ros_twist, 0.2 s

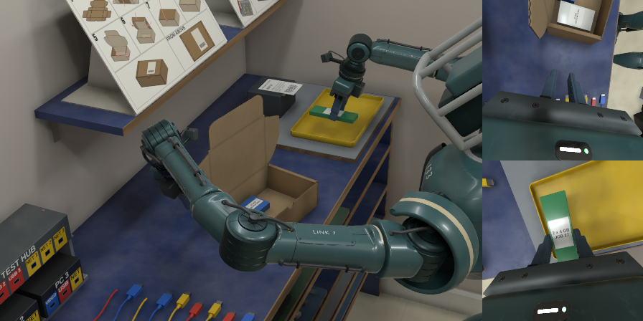R 589 -341 914, 27 5 -96, 19 -98 0, 41. L 533 298 981, 0 -34 -94, -100 -2 0, 21. Base. Camera -375 1181 1851, 56 -64 -52, -77 -64 -4

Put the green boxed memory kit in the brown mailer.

right_twist: {linear: {x: -0.108, y: 0.251, z: 0.036}, angular: {x: 0.00, y: 0.00, z: -0.12}}
right_gripper: {position: 0.038}
left_twist: {linear: {x: 0.000, y: 0.000, z: 0.000}, angular: {x: 0.00, y: 0.00, z: 0.00}}
left_gripper: {position: 0.021}
cmd_vel: {linear: {x: 0.000, y: 0.000}, angular: {z: 0.00}}
